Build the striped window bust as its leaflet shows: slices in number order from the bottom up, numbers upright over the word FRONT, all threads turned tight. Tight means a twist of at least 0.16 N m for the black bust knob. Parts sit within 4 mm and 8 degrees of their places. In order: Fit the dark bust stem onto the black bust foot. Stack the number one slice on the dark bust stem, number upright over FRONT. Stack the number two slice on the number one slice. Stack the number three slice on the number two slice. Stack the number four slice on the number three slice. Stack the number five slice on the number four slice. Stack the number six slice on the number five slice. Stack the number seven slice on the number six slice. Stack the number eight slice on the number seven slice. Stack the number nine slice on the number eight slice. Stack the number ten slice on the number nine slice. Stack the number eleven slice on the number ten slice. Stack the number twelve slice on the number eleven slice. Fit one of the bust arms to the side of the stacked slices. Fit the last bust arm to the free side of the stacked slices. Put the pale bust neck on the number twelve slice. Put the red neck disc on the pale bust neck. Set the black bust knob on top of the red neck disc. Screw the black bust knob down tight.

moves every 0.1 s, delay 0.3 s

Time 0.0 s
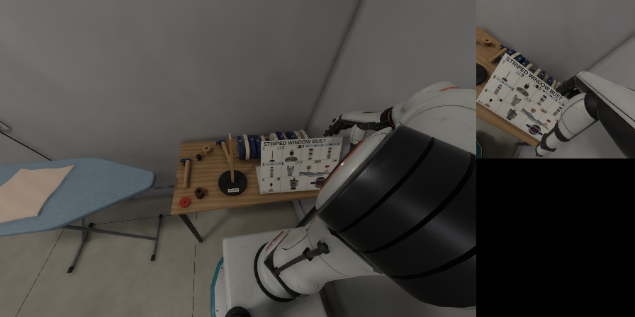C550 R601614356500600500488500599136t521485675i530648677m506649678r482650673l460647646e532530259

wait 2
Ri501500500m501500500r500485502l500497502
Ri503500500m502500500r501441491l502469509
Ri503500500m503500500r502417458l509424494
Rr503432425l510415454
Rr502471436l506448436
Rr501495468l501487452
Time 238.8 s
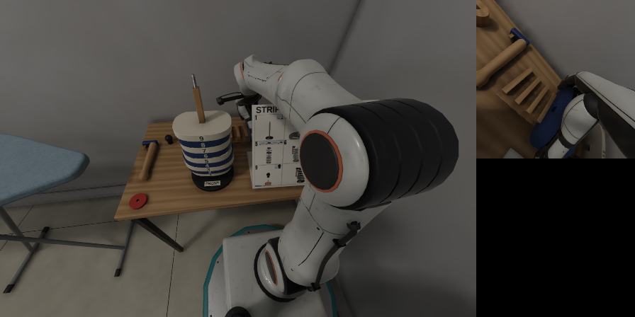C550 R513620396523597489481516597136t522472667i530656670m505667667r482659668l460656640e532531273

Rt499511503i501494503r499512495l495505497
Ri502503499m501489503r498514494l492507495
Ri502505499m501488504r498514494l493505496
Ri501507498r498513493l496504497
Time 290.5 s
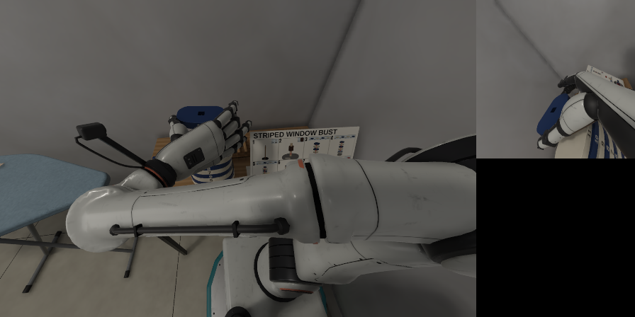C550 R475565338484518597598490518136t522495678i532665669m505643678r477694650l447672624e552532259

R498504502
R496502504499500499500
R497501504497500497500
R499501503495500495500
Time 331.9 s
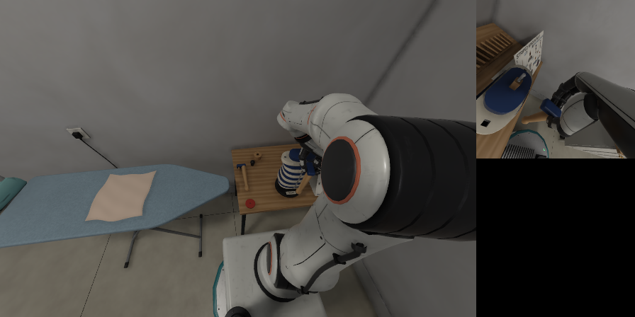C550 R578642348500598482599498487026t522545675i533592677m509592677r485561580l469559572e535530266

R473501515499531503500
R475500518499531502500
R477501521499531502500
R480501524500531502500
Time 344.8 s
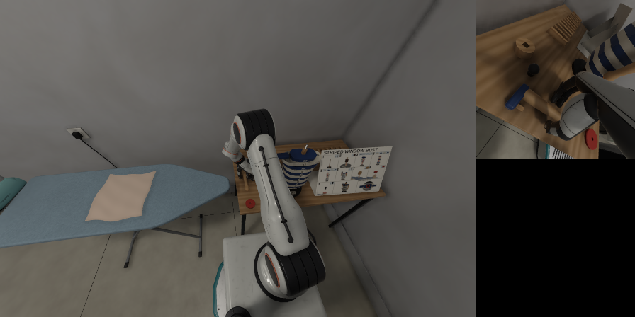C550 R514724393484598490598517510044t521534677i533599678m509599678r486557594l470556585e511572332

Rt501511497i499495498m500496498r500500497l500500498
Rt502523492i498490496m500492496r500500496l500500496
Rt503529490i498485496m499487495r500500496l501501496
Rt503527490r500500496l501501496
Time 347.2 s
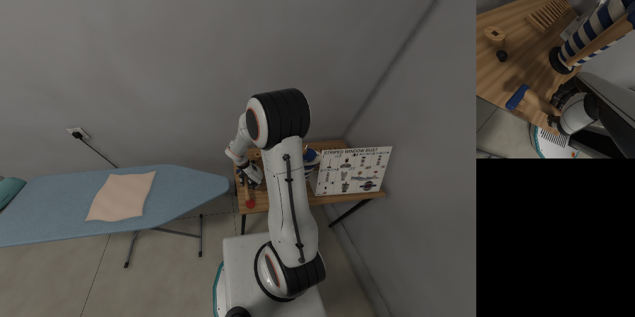C550 R513700363471595487595530505020t521547676i533588678m508587676r485561580l469559572e518546309

R524481470494493517500
R527483477497492517500
R528485483499492517500
R531487486502493517500
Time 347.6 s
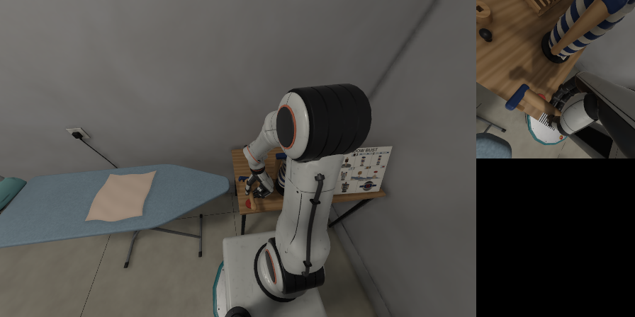C550 R519691345453585476586550508019t521547676i533588678m508587676r485561580l469559572e529536293

R534488489505494516500
R536490489507495515500
R537491490509497513500
R538493490511498512500
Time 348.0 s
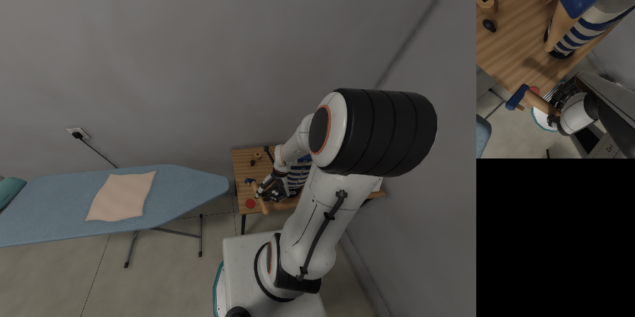C550 R531684337435570471569570517019t521547676i533588678m508587676r485561580l469559572e538533283

R539494489513499511500
R538496489515500509500
R536497490516502507500
R534497490516504506500
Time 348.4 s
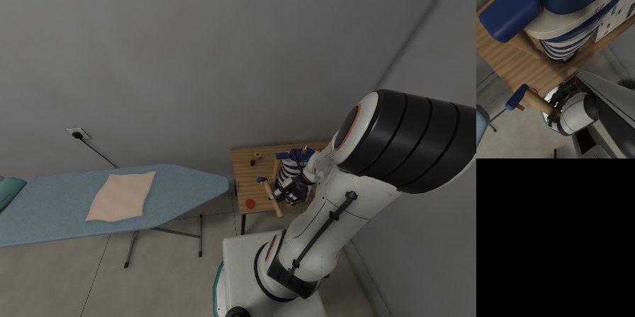C550 R546680334422559478552579531019t521547676i533588678m508587676r485561580l469559572e545533280

R532498490516505505500
R530499492516506504500
R528499494516507503500
R526499495516507501500
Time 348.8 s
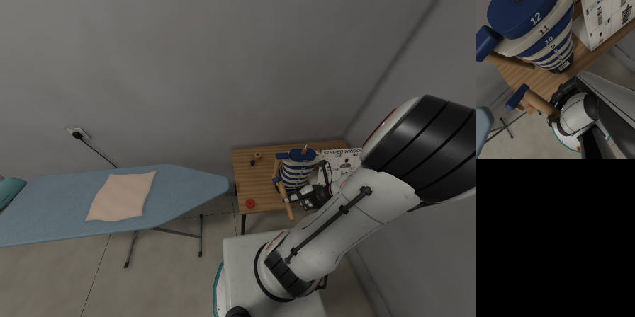C550 R561678330415553496545575548019t521547676i533588678m508587676r485561580l469559572e555534278

R524499496516508500500
R523498499516509500500
R523498501515510500500
R522498502514511499500
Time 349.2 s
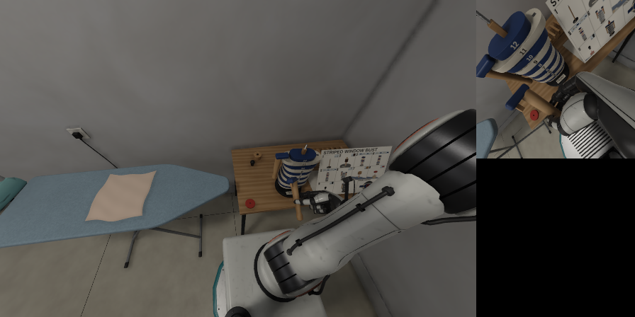C550 R574677329414548518548563561019t521547676i533588678m508587676r485561580l469559572e566537275

R522497504515511499500
R522497507515512498500
R522497509514512498500
R521496510513512498500
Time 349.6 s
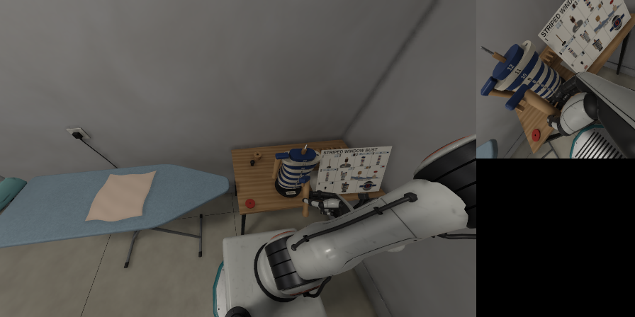C550 R584676331420543542559547566019t521547676i533588678m508587676r485561580l469559572e576541271

R521496512513513498500
R521496516513514497500
R520496519513514497500
R518497522512514497500
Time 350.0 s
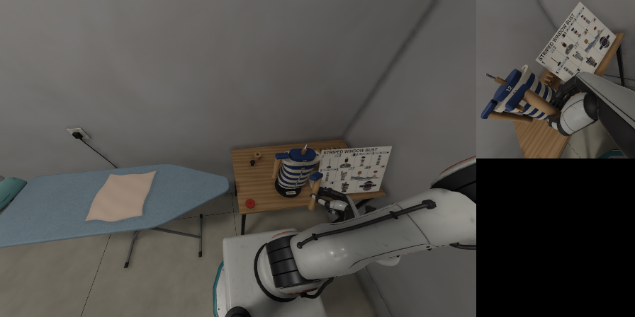C550 R596674336431535563572531562019t521547676i533588678m508587676r485561580l469559572e585547269

R516498525512515497500
R515498528511516496500
R514499530511516496500
R512499529510515497500
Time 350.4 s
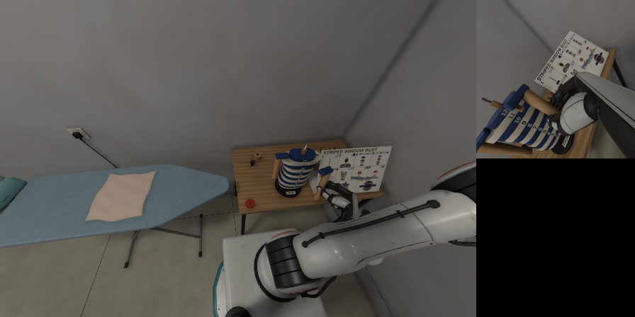C550 R606672345447525581585516551019t521547676i533587678m508587676r485561580l469559572e593553271

R510500526509513497500
R507499520507510498500t505528490m500485494
R504499514505507499500
R501499508503504499500
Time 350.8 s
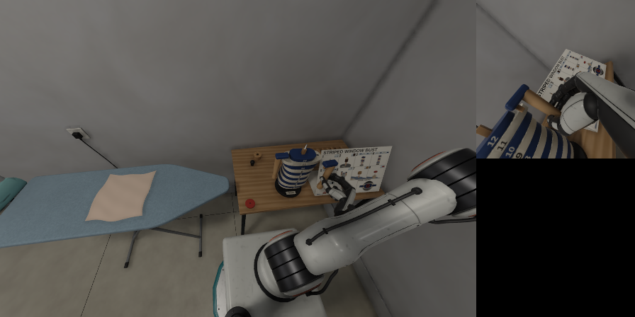C550 R614671358468515594595503532019t521547676i533587678m508587676r485561580l469559572e598562283

R499499504
hold
R498499500501500501500t503527491m498486494
hold
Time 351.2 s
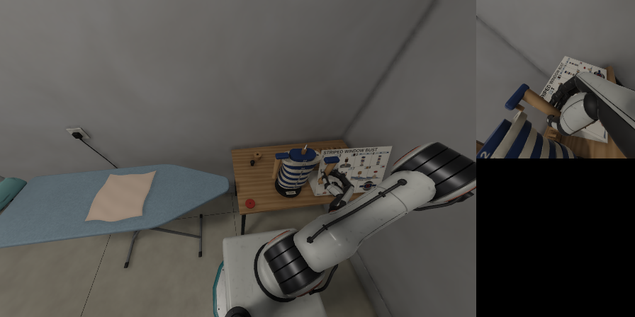C550 R617671363477510597597499524019t521546676i534587678m510587677r485561580l469559572e599567292

R499499500
hold
hold
hold
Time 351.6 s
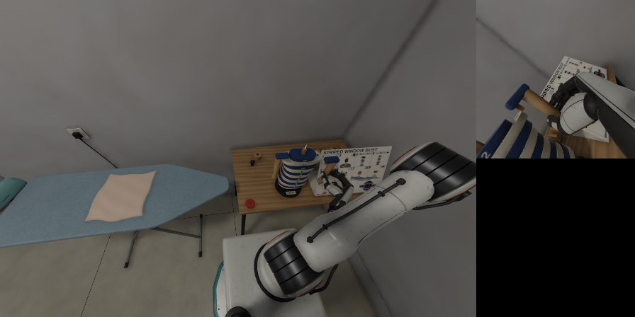C550 R617671363477509597597500523020t521546676i533587678m508587677r485561580l469559572e599568293

R498499500
Rt504526491i498486495m500487494
R498499500
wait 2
Rl502498503
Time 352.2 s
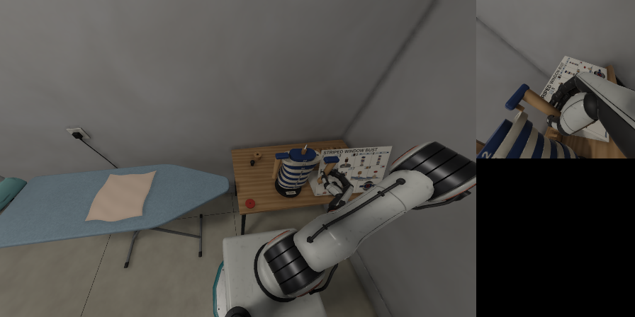C550 R617671363477509597597500524020t521546676i533587677m509587677r485561580l469559572e599568293

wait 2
Rl502498502
Rl502498502
Rl502498502
hold
